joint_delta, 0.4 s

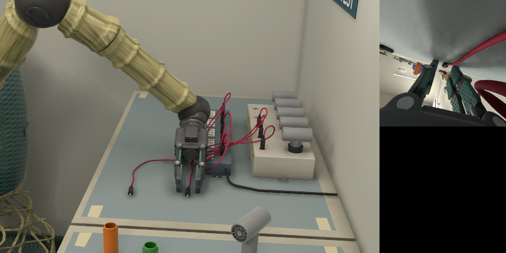R joints 144 26 14 107 -92 -95 -39, 698 -495 30, -8 -91 -41, 100 -8 0, 31. Torso joints 317. Camera 644 -1654 627, 4 93 -37, 100 -3 3

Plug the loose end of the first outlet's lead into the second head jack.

R498500499500500501501490
